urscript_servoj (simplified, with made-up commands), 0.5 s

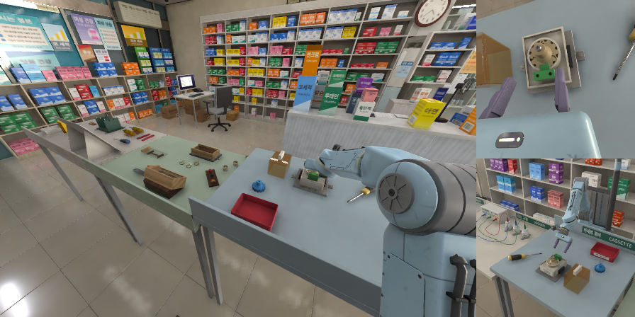R joints -15 29 4 93 -66 21 -115, 710 156 129, 77 -1 -64, -1 -100 0, 68. Torso joints 579. Base. Camera 19 226 552, 75 39 -53, 46 -89 0
servoj([-0.2616, 0.5071, 0.0650, 1.6202, -1.1558, 0.3668, -2.0007])
rq_move(15)
set_torso([0.579])
set_base([0.000, 0.000, 0.0000])

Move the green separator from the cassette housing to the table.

servoj([-0.3148, 0.5781, -0.0067, 1.6036, -1.2158, 0.3154, -1.8868])
rq_move(60)
